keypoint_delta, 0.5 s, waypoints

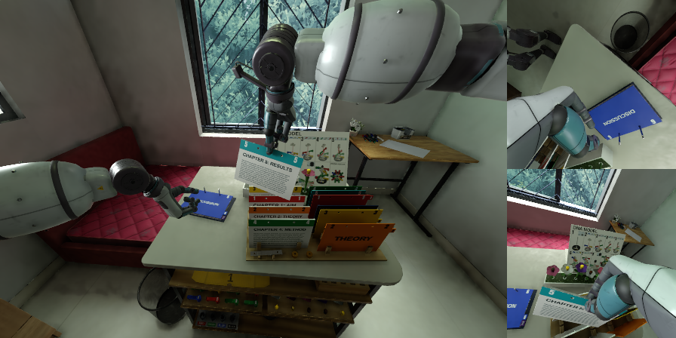R 57 224 481, -19 98 -8, 61 19 77, 0, tips 21 49 153, 25 67 155, 9 55 79. L -230 448 508, 49 36 80, -15 -86 48, 6, tips 21 -39 153, 24 -77 155, 9 -54 93. Base. Head 0 32. Camera 572, 0 53 85, 100 0 0

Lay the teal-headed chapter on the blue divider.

R495516537439471487445482474t502515495i502485494m500500500 L486522529559399461568391471t500500500i500500500m500500499 B500500500 E500501
